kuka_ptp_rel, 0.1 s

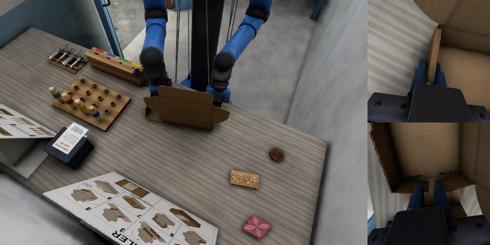R joints -11 5 101 5 -107 -77, 451 -121 71, -2 8 -100, 100 0 -2, 21. L joints -23 -10 103 -13 -61 24, 478 94 30, 57 -2 -82, -5 -100 0, 13. Torso joints 731. Base. Camera 960 52 770, -50 -9 -86, -16 99 -1

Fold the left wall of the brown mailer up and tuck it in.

R: PTP_REL {A1 0.03, A2 0.10, A3 -0.18, A4 0.01, A5 0.03, A6 -0.03}
R: GRIP(22.1)
L: PTP_REL {A1 0.05, A2 0.16, A3 -0.82, A4 -0.03, A5 0.62, A6 0.10}
L: GRIP(0.0)
